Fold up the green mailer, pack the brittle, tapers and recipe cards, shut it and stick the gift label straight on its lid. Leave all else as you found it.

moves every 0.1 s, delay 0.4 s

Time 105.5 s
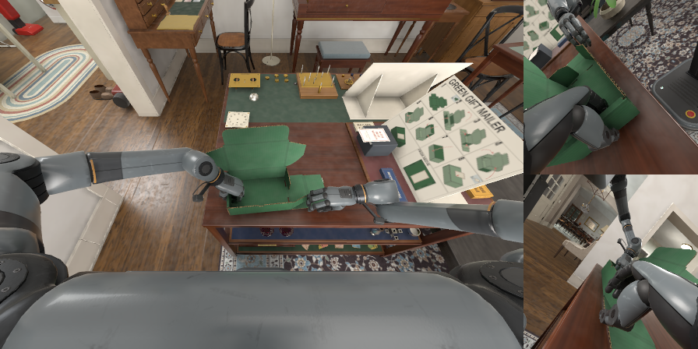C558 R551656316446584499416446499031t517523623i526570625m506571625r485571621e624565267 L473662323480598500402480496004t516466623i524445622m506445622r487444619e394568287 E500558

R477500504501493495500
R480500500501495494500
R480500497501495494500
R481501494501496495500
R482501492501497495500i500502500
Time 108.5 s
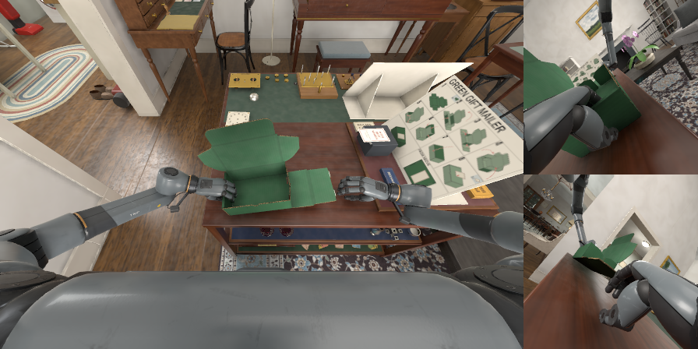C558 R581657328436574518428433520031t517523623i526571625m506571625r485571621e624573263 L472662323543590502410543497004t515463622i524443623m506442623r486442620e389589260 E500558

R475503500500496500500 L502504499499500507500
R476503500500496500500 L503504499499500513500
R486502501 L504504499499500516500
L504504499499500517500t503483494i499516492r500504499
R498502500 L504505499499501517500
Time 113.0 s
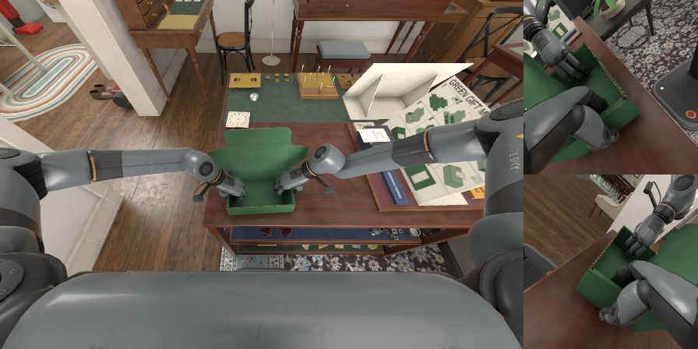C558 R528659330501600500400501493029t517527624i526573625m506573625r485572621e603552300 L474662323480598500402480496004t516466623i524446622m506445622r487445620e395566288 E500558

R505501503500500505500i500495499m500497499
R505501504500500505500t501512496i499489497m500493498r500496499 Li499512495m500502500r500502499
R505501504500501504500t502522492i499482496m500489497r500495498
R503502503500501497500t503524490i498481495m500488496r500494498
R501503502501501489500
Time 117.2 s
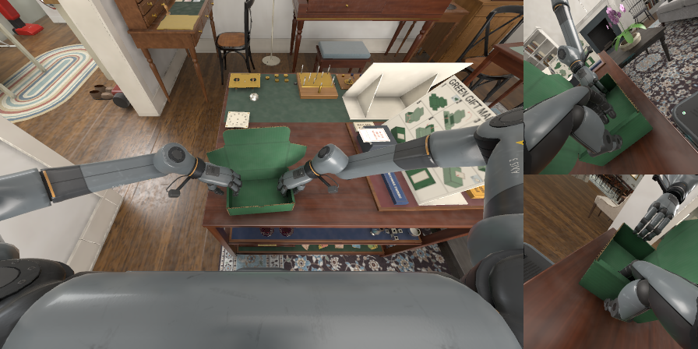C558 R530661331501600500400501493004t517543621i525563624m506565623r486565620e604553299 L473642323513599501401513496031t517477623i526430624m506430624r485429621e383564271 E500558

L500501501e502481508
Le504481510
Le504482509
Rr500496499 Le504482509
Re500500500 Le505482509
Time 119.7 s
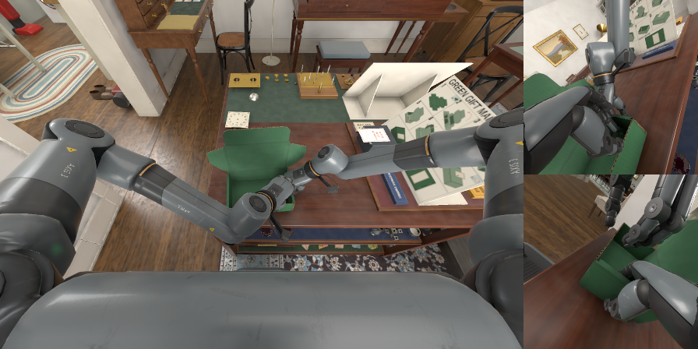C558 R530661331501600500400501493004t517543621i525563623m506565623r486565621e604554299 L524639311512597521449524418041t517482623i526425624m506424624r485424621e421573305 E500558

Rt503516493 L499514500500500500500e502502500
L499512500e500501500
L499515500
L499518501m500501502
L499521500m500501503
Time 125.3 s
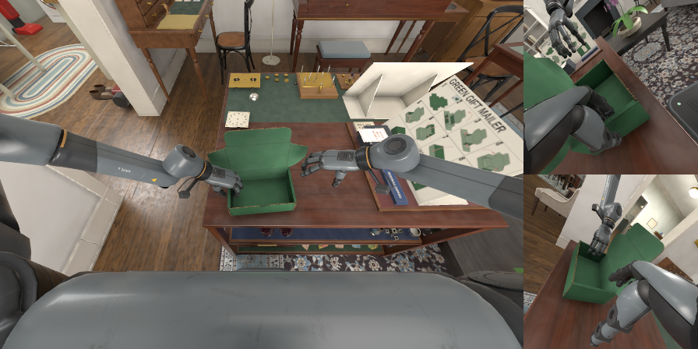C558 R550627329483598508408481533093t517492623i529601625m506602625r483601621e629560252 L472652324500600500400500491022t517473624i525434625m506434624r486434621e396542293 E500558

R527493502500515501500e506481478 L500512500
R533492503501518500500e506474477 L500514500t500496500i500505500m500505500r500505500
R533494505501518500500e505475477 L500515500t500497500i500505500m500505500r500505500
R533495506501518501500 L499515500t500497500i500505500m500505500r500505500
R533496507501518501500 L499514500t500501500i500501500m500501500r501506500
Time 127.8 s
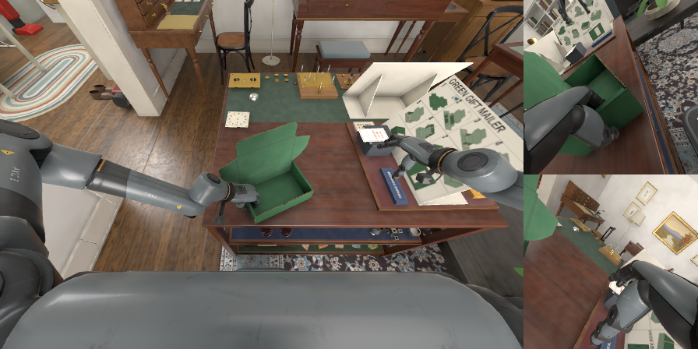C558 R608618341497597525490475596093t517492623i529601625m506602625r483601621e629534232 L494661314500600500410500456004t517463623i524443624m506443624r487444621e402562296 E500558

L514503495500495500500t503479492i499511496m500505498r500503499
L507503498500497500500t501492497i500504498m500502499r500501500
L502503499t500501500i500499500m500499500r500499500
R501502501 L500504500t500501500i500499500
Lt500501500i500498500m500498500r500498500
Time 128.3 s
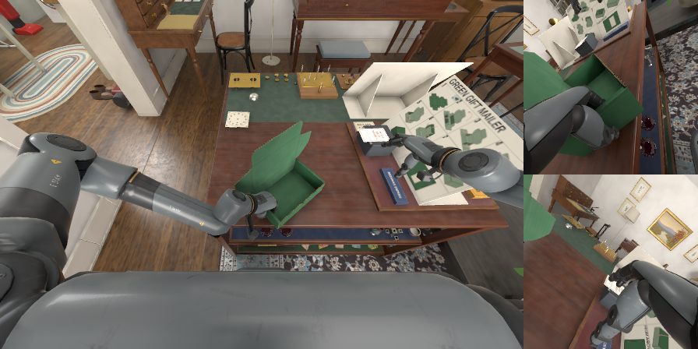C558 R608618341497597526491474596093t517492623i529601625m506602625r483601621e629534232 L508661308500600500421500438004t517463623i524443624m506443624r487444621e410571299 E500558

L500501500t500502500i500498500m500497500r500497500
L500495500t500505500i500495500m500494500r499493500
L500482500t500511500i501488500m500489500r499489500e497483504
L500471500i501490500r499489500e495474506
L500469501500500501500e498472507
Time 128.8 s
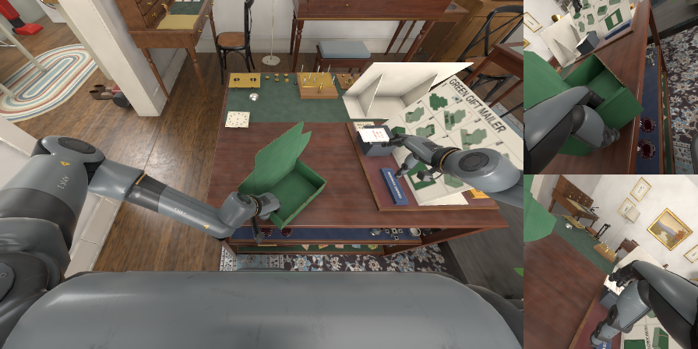C558 R608618341497597526491474596093t517492623i529601625m506602625r483601621e629534232 L509662307500600500422500437009t517466623i525441624m506441624r487443621e410572299 E500558

L501473500499500502500e500472508
L501475500498500503500m500499501
L499476499498500503500
L484475493
L467476486500498500500
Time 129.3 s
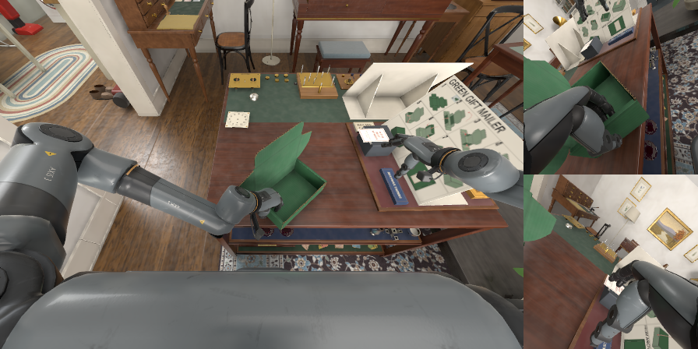C558 R608618341497597526491474596093t517492623i529601625m506602625r483601621e629534232 L509650308499600500422499437030t517477623i526429624m506430624r485430621e409562302 E500558

L459482493e461473470
L458489505500499499500e473457474
L458492514500498499500e481450475
L456493521500498500500e479460467
L453495524500498500500e475472459
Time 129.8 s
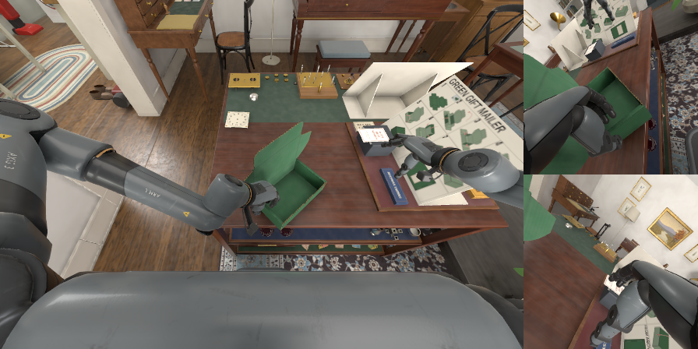C558 R608618341497597526491474596093t517492623i529601625m506602625r483601621e629534232 L500636304497600498423496436032t517477623i526429624m506429625r485429621e398549295 E500558

L451496525500498499500e479478459
L451495525501498499500e484483461
L452495527501498500500e486489463
L453497527500498500500e490492468
L454497528501497500500e494491475
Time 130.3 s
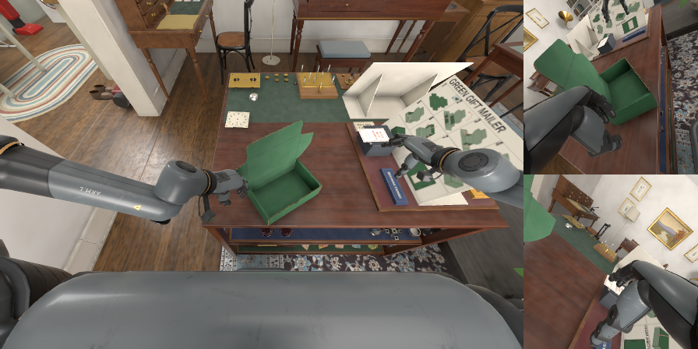C558 R608618341497597526491474596093t517492623i529601625m506602625r483601621e629534232 L475631313498600498426497433032t517477623i526429624m506429625r485429621e385531276 E500558

L456496526e497490481
L458497523501498500500e500489488
L463499520e502489494
L478500513500499500500e502493498
L494501504
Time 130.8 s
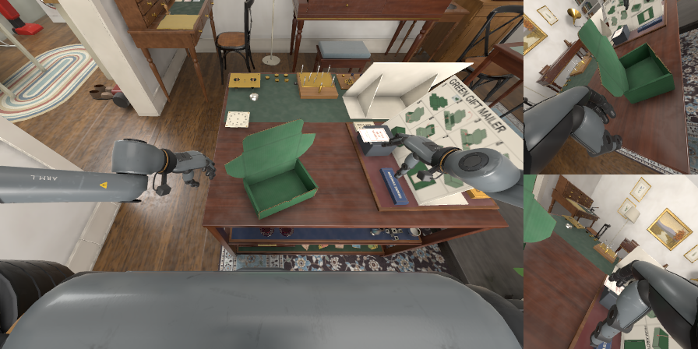C558 R608618341497597526491474596093t517492623i529601625m506602625r483601621e629534232 L452628327500600499428499430032t517477623i526429624m506429625r485429621e381527262 E500558

L500501500
hold
hold
hold
hold
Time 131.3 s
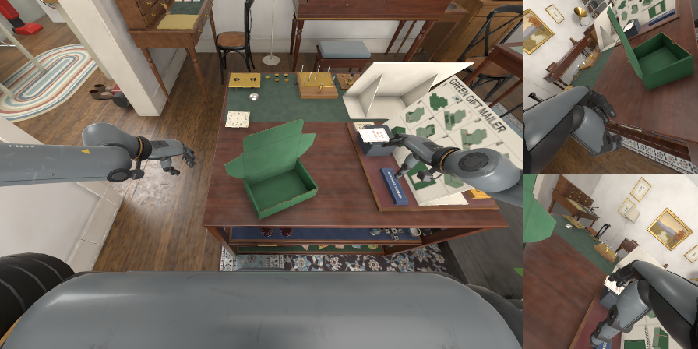C558 R608618341497597526491474596093t517492623i529601625m506602625r483601621e629534232 L436626335501600500430501429032t517477623i526429624m506429625r485429621e382523259 E500558

hold
L502502499
hold
hold
hold
R501501501 L501500500
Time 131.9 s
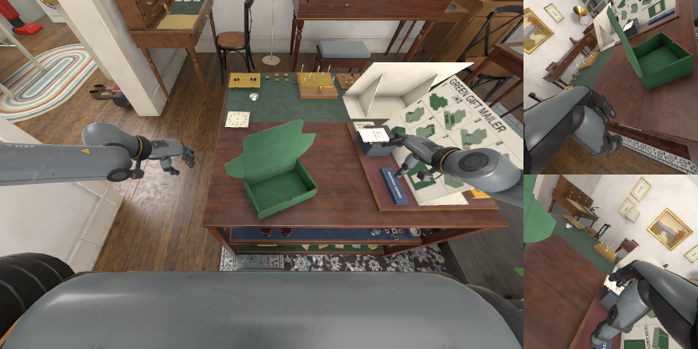C558 R608618341497597526491474596093t517492623i529601625m506602625r483601621e629534232 L436626335500600500430500429032t517477623i526429624m506429625r485429621e381523259 E500558

R501497501e500494499 L501496500e500494498
R501491500e500487499 L501490500e500488499
R500485500e500481499 L500485500e500481499
R500480500e500479498 L500480500e500478497
R500475500e500480495 L501475500e499477494
R501477500e500480496 L501477500e499478495
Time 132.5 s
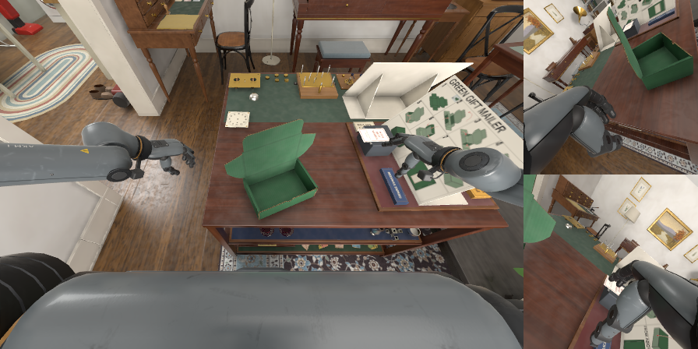C558 R609617341497597526491474596093t517492623i529601625m506602625r483601621e629534232 L436626335500600500430500429032t517477623i526429624m506429625r485429621e381523259 E500558

R502480500e500479498 L500480499e500478497
R501483500e500479499 L500482500e500479499
R500481501e500479498 L501481500e500479498
R500481501e500480498 L500482500e500480498
R500482500e500481498 L501482500e500480498
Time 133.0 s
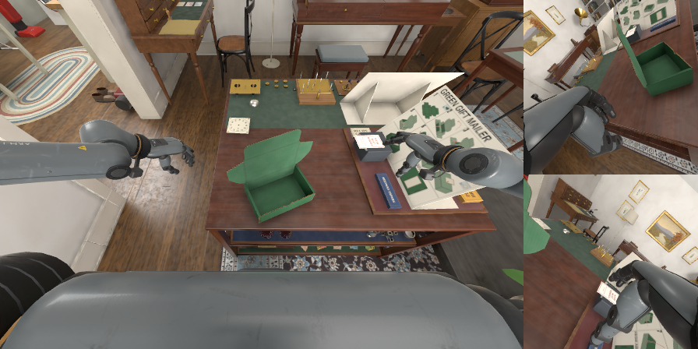C558 R609616341497597526491474596093t517492623i529601625m506602625r483601621e629533231 L436624335500600500430500429032t517477623i526429624m506429625r485429621e381522258 E500558

R501483500e500481498 L501484500e500481499
R501483500e500481498 L501483500e500481499
R500483501e500481499 L500484500e500480499
R500483501e500480499 L500483500e500480498
R501483500e500481498 L500482500e499481498
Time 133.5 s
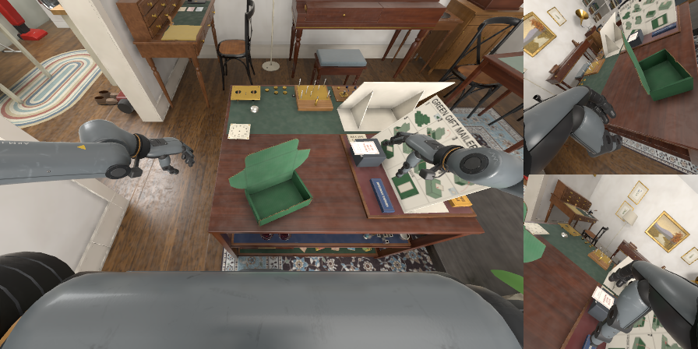C558 R608616341497597526491474596093t517492623i529601625m506602625r483601621e629534231 L436624335500600500430500429032t517477623i526429624m506429625r485429621e381523258 E500558

R501482500e500479498 L501482500e499479498
R501483500e500478500 L501484500e500479501
R500489500e500479503 L501489500e500482502
R500496501 L501496500e500490501
hold
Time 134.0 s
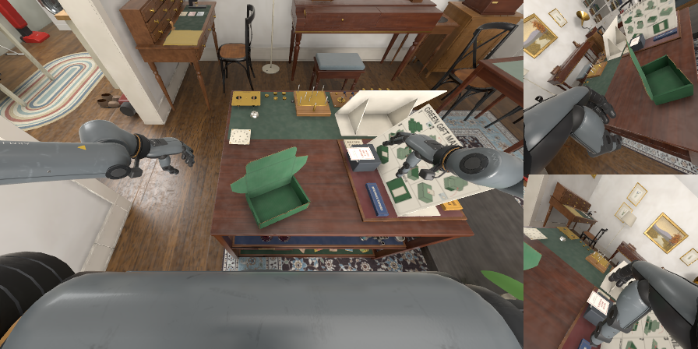C558 R609616341497597526491474596093t517492623i529601625m506602625r483601621e629533231 L436624335500600500430500429032t517477623i526429624m506429625r485429621e381522258 E500558

hold
hold
hold
B500500501
B500500504
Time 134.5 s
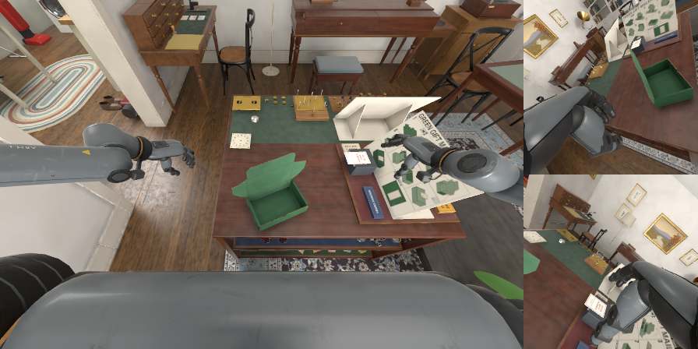C558 R608618341497597526491474596093t517492623i529601625m506602625r483601621e629534232 L436626335500600500430500429032t517477623i526429624m506429625r485429621e382523260 E500558

B500500511
B500500519
B500500527
R499501501 L499502499 B500500533
B500500539
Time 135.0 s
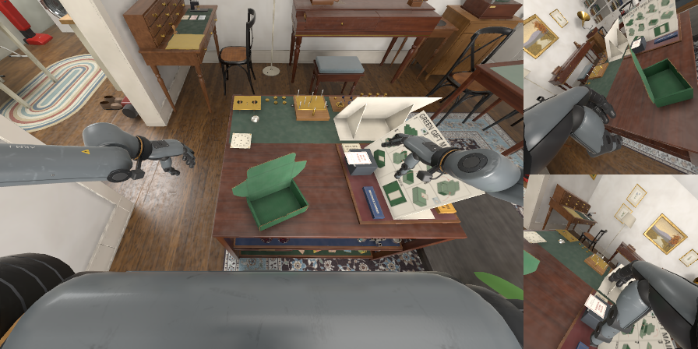C558 R608618341497597526491474596093t517492623i529601625m506602625r483601621e629534232 L436626335500600500430500429032t517477623i526429624m506429625r485429621e381523260 E500558

R500502501 B500500544
B500500549
B500500555
L500501500 B500500560
R500502501 B500500565
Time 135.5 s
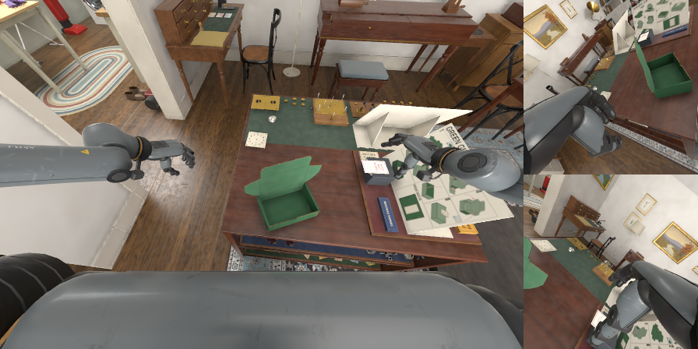C558 R608618341497597526491474596093t517492623i529601625m506602625r483601621e629534232 L436626335500600500430500429032t517477623i526429624m506429625r485429621e381523259 E500558

B500500569
B500500573
B500500576
B500500579
B500500582
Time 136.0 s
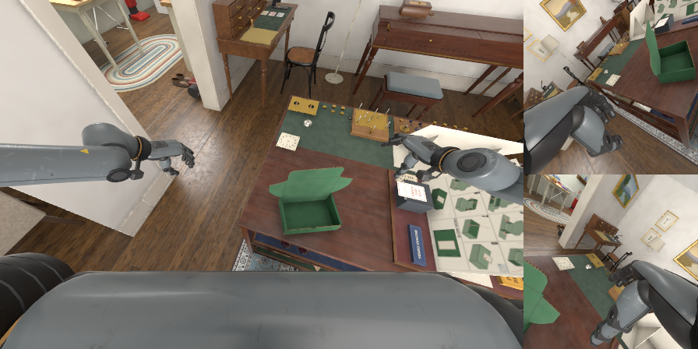C558 R608618341497597526491474596093t517492623i529601625m506602625r483601621e629533233 L436626335500600500430500429032t517477623i526429624m506429625r485429621e381523259 E500558

B500500583
L500502499 B500500584
B500500585
R500502500 B500500585
B500500584
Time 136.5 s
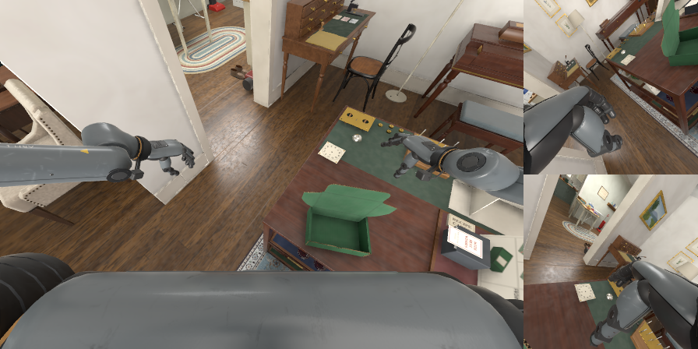C558 R608618341497597526491474596093t517492623i529601625m506602625r483601621e629533233 L436626335500600500430500429032t517477623i526429624m506429625r485429621e381523259 E500558

B500500582
B500500580
L501501500 B500500578
B500500575
B500500571
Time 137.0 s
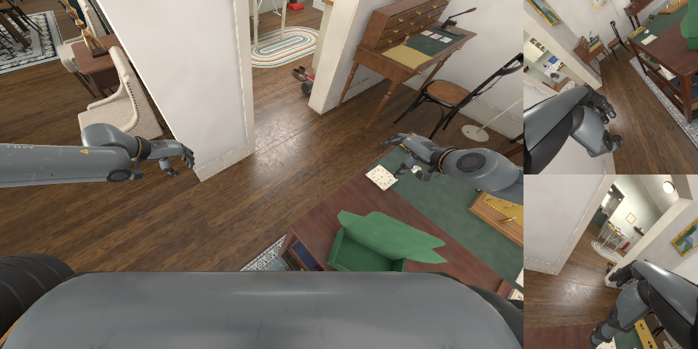C558 R608618341497597526491474596093t517492623i529601625m506602625r483601621e629533229 L436626335500600500430500429032t517477623i526429624m506429625r485429621e383523262 E500558

B500500567
B500500562
R502502500 B500500557
B500500552
L502502500 B500500547
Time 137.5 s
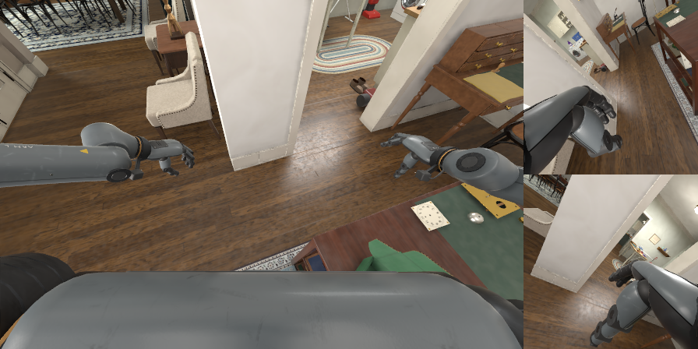C558 R608618341497597526491474596093t517492623i529601625m506602625r483601621e629533233 L436626335500600500430500429032t517477623i526429624m506429625r485429621e381523259 E500558

B500500541
B500500534
R502502500 B500500527
L502501500 B500500521
R502502499 B500500514
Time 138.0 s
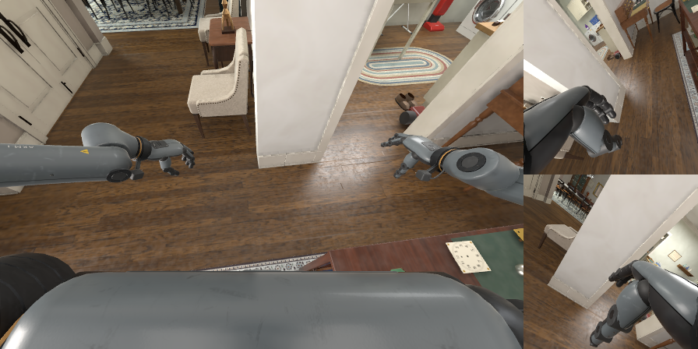C558 R608618341497597526491474596093t517492623i529601625m506602625r483601621e629533231 L436626335500600500430500429032t517477623i526429624m506429625r485429621e382523261 E500558

B500500507
B497500502
B489500500
B478500500
B466500500
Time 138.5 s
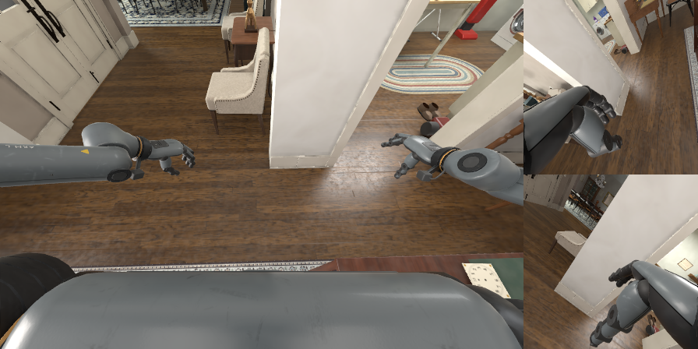C558 R608618341497597526491474596093t517492623i529601625m506602625r483601621e629534232 L436626335500600500430500429032t517477623i526429624m506429625r485429621e382523259 E500558

L501499494 B456500501
B448500501
B441500501
B437500501
B436500501
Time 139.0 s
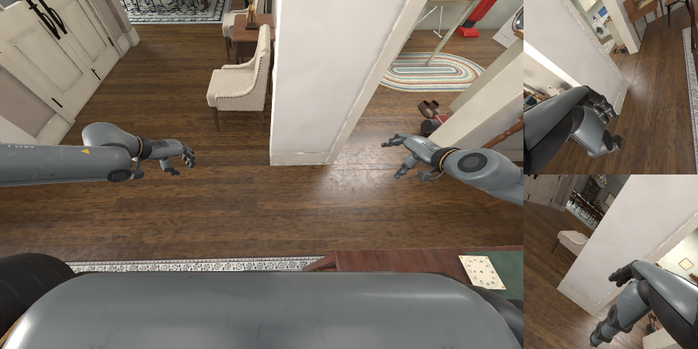C558 R608618341497597525491475596093t517492623i529601625m506602625r483601621e629534231 L436626335500600500430500429032t517477623i526429624m506429625r485429621e381523258 E500558

B436500501
B439500501
B444500501
B451500501
R501503503 B460500501
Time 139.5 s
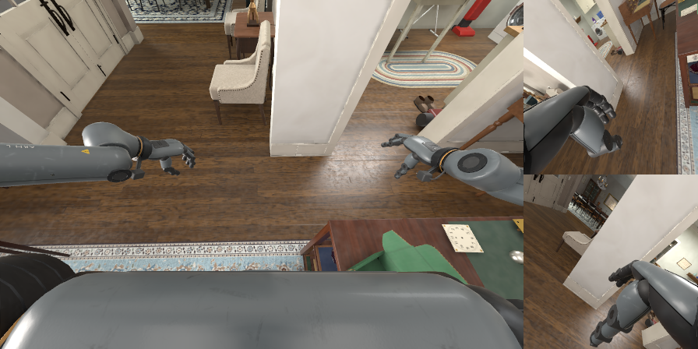C558 R608618341497597526491474596093t517492623i529601625m506602625r483601621e629534232 L436626335500600500430500429032t517477623i526429624m506429625r485429621e381523259 E500558

B471500501
B482500501
B493500499
B499500495
B501500487
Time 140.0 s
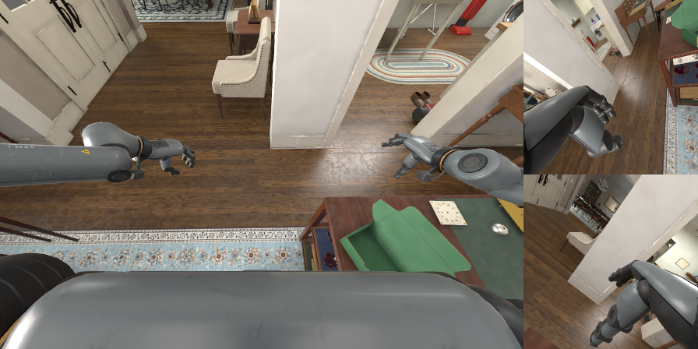C557 R608617341497596526491474596093t517492623i529601625m506602625r483601621e629534234 L436626336500600501430501429032t517477623i526429624m506429625r485429621e381524261 E500558

B501500477
L502501499 B500500467
R503501497 B500500459
B500500453
L502502500 B500500446
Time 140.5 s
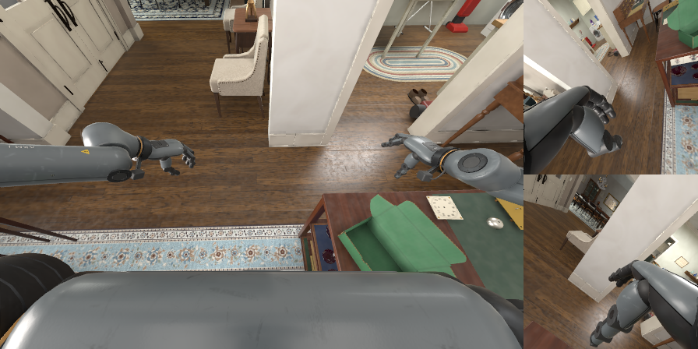C558 R608618341497597526491474596093t517492623i529601625m506602625r483601621e629534232 L436626335500600500430500429032t517477623i526429624m506429625r485429621e381523257 E500558

B500500441
R501503501 B500500435
B500500430
L502501499 B500500425
B500500422
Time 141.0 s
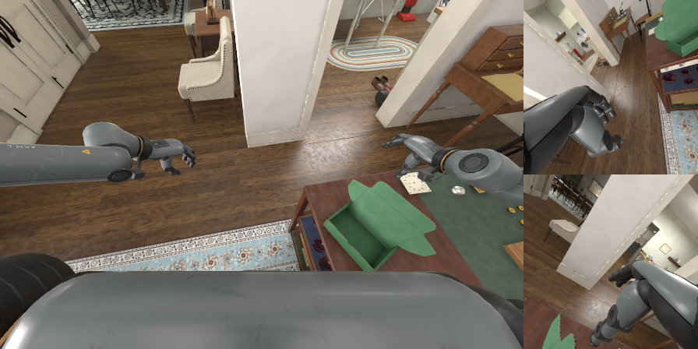C558 R609618341497597526491474596093t517492623i529601625m506602625r483601621e629534235 L437626335500600500430500429032t517477623i526429624m506429625r485429621e381523257 E500558

B500500419
B500500418
B500500418
B500500418
B500500419
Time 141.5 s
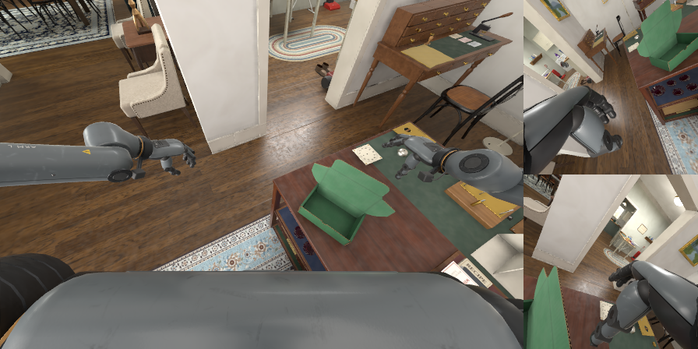C558 R609618341497597526491474596093t517492623i529601625m506602625r483601621e629534235 L437626335500600500430500429032t517477623i526429624m506429625r485429621e380523256 E500558

B500500422
B500500426
B500500430
B500500435
B500500442
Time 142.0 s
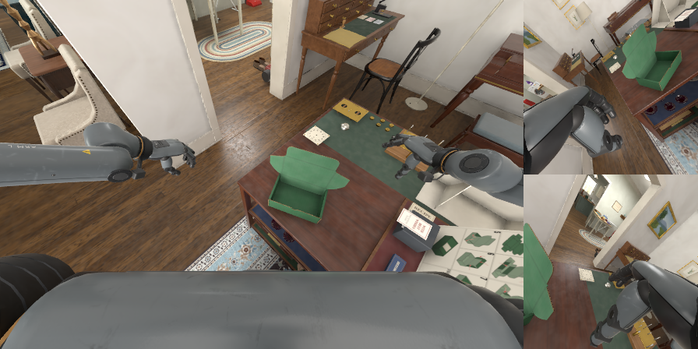C558 R609618341497597526491474596093t517492623i529601625m506602625r483601621e629534235 L437626335500600500430500429032t517477623i526429624m506429625r485429621e380523256 E500558

B500500448
B500500455
R500502501 B500500463
L499502500 B500500471
B500500480
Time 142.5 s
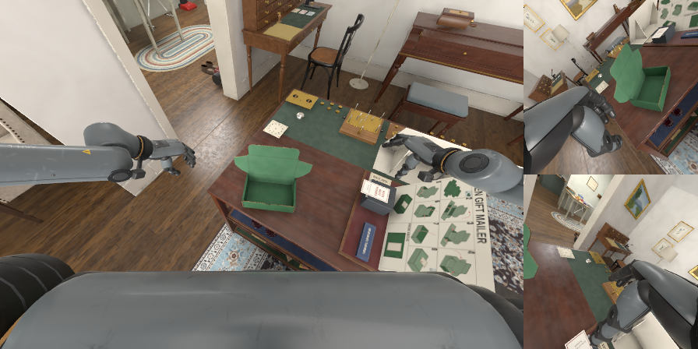C558 R609618341497597526491474596093t517492623i529601625m506602625r483601621e629534231 L437626335500600500430500429032t517477623i526429624m506429625r485429621e381523260 E500558

R499501501 B500500488
L500502499
R500502501
hold
hold
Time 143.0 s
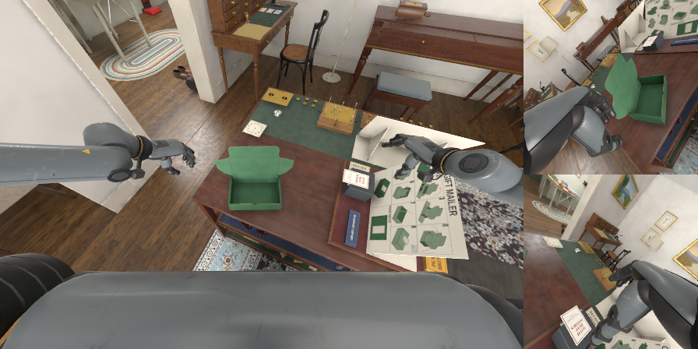C558 R609618341497597526491474596093t517492623i529601625m506602625r483601621e629534232 L436626335500600500430500429032t517477623i526429624m506429625r485429621e381523260 E500558

hold
E496500
E476499
E445496
E413493
E394491
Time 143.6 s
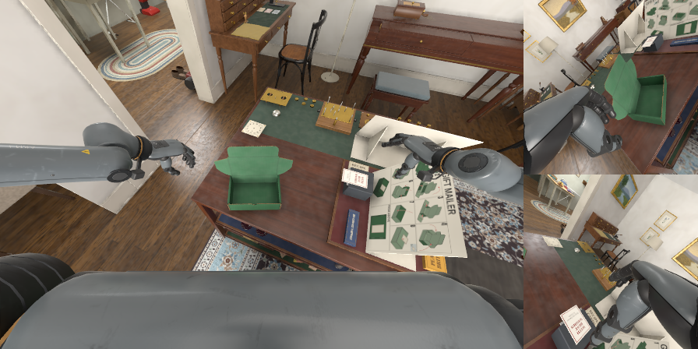C558 R608618341497597526491474596093t517492623i529601625m506602625r483601621e629534232 L436626335500600500430500429032t517477623i526429624m506429625r485429621e381523259 E500558

E393491
E411492
E444495
hold
L501502501
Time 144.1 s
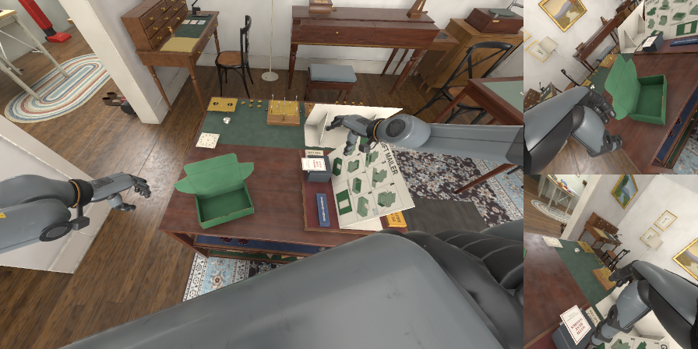C556 R562618372488597523456474586093t517492623i529601625m506602625r483601621e621534278 L404627303500600500460500408032t517477623i526429624m506429625r485429621e380524213 E479556

hold
hold
R501502501
hold
hold
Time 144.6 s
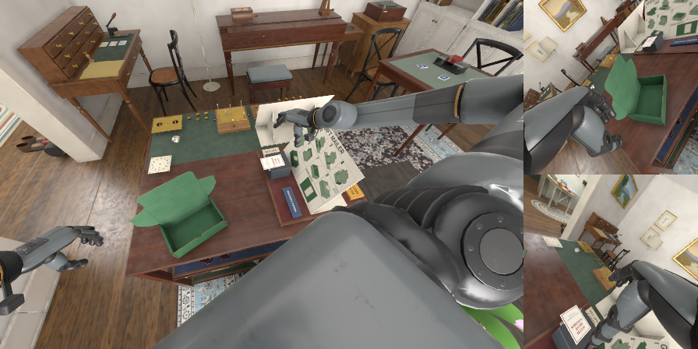C555 R525619382483597519436474572093t517492623i529601625m506602625r483601621e606535305 L389627276500600500485500401032t517477623i526429624m506429625r485429621e389524182 E464555

Rt500497499i501505498m500502499r500501499 L500502499
R499502501t500487495i501514494m500510496r499506497
Rt500479490i503525486m500517491r498516492
Rt500476485i503524485m500524485r498520490
Rt500483487m500517488r498519489
Ri501508491m500511492
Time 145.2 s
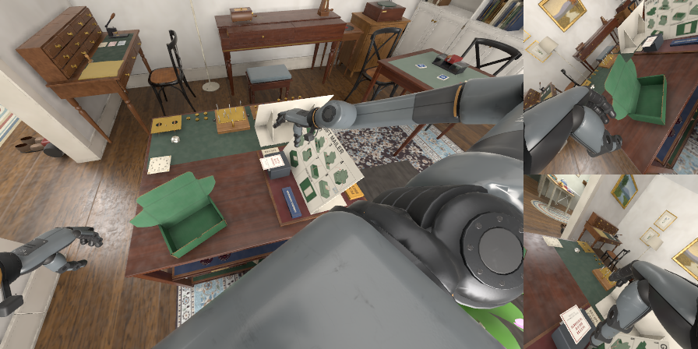C555 R525619382483597519436474572096t517488622i529604624m506605624r482603620e605535306 L389627275500600500485500401032t517477623i526429624m506429625r485429621e389524182 E464555

Rm500506496r499508493
Rm500503498r499505495
R503502499
R515502494499501500500
R528502488499502499500
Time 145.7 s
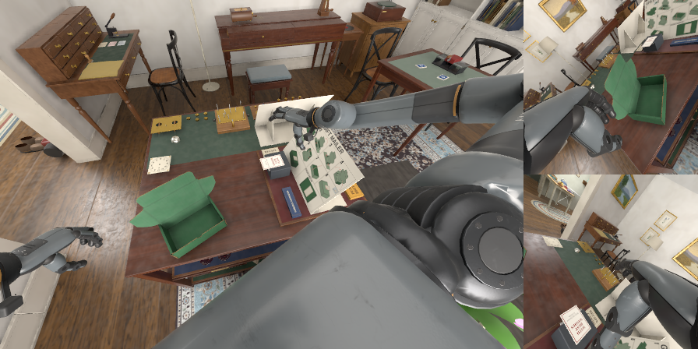C555 R524619382483597519436474572096t516464607i532629608m506629609r480627607e605535306 L389627275500600500485500401032t517477623i526429624m506429625r485429621e389524182 E464555

R538502483498504499500e527527454 L502501501
R543502481498504499500e525531447
R544502480498504499500e518529447 L502501500
R544502480497504499500e512527446
R545503481497504499500e506528447 L499502500
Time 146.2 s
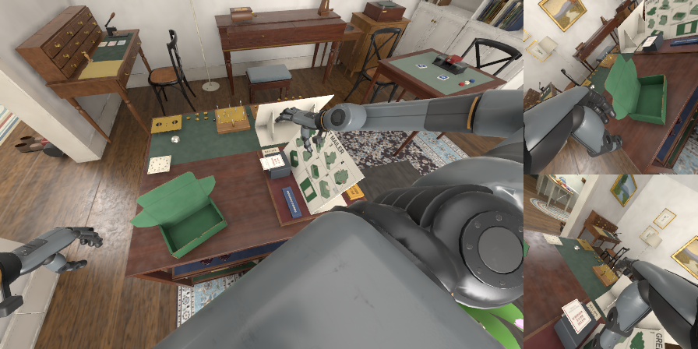C555 R533619378484597519437475574096t516463606i532630607m506631608r480630604e611538299 L389627275500600500485500401032t517477623i526429624m506429625r485429621e389524182 E464555

R546504481497504499500e500531448
R547505482498504499500e493536452
R549507483498504499500e488538457
R550510484497504498500e484538465
R551512486497504498500e482536474
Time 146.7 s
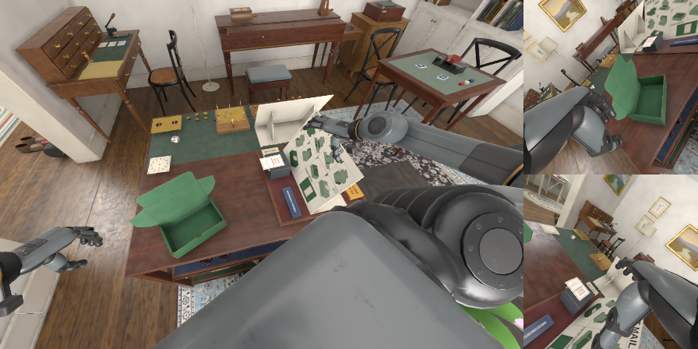C555 R558620368487598516443479580096t516463606i532630607m506631608r480630604e619555270 L389627276500600500485500401032t517477623i526429624m506429625r485429621e389524182 E464555

R551514488497504499500e481534482
R551516489497505499500e482530490
R551518491497505498500e489518496
R551520492497504498500 L501502500
R549524494497504498500
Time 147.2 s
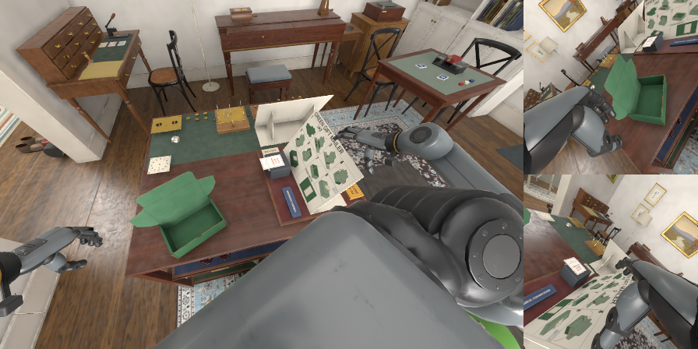C555 R586624359490599513449484585096t516463606i532630607m506631608r480630604e612576248 L389627276500600500485500401032t517477623i526429624m506429625r485429621e389524182 E464555

R547528497498505498500
R541534500498505498500
R532540504498505498500
R520546509498505498500
R507549514498504498500
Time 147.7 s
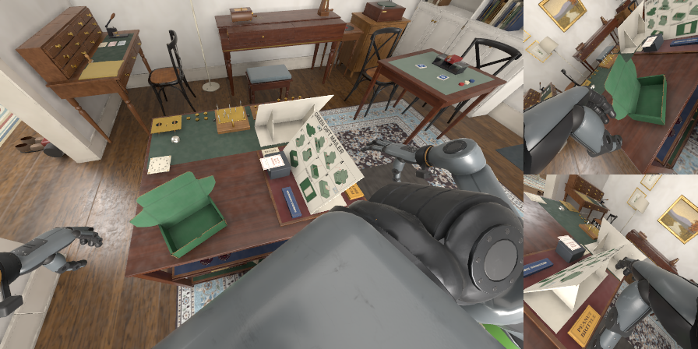C555 R616637354494599508458490590096t516463606i532630607m506631608r480631604e606587247 L389627276500600500485500401032t517477623i526429624m506429625r485429621e389524182 E464555

R497549517498504498500
R492547519498505497500
R489545521498504497500
R487542524498504498500
R486538527498504498500
